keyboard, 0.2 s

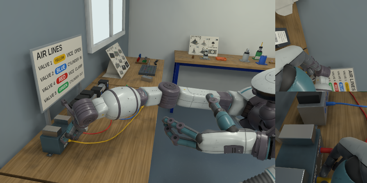R -312 608 727, -61 77 -20, 25 42 87, 0, tips 21 45 132, 27 72 136, 9 56 78. L 158 263 462, -41 -16 90, 85 -43 31, 119, tips 21 14 152, 30 -130 154, 6 -130 154. Base. Camera 657, 2 41 91, 100 -5 0

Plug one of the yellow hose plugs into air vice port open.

R> a1 thumb -1 -1 1
